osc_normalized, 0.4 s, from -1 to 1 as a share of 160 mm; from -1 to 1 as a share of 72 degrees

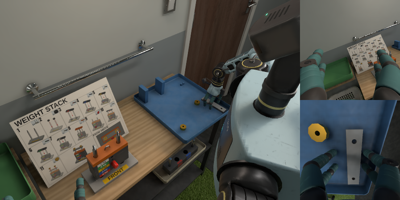R 159 -572 23, 0 0 -100, -45 -89 0, 56, tips 19 -36 131, 19 36 131, -19 36 131, -19 -36 131. L 443 320 417, 77 -63 -7, -62 -72 -32, 112, tips 19 66 131, 19 -66 131, -19 -66 131, -19 66 131. Base. Camera 190 451 871, 24 -71 -66, -94 -34 3

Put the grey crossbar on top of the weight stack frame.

[0.002, 0.002, -0.004, 0.000, 0.000, 0.000, 0.04, 0.000, 0.016, 0.000, 0.000, -0.017, 0.000, 0.000, -0.017, 0.000, 0.000, 0.017, 0.000, 0.000, 0.000, 0.000, 0.000, 0.000, 0.000, -1.00, 0.000, 0.000, 0.000, 0.000, 0.000, 0.000, 0.000, 0.000, 0.000, 0.000, 0.000, 0.000, 0.000, 0.000, 0.000]
